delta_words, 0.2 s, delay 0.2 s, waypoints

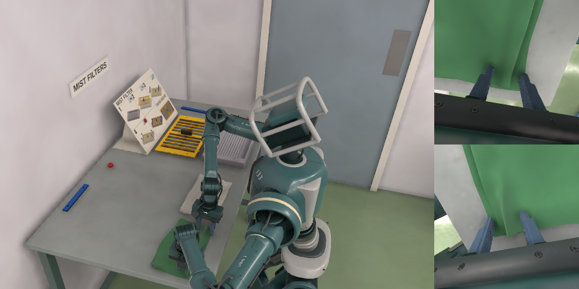R -24 1155 1079, -9 99 -8, -94 -6 34, 44. L -81 1155 893, 0 99 12, 94 4 -34, 44. Base. Camera 1171, 1 57 82, 100 -2 0

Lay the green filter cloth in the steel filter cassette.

R left 1 down 5 away 1 tipaway 0 close 17 L left 2 down 2 away 1 tipaway 0 close 16 B500500500
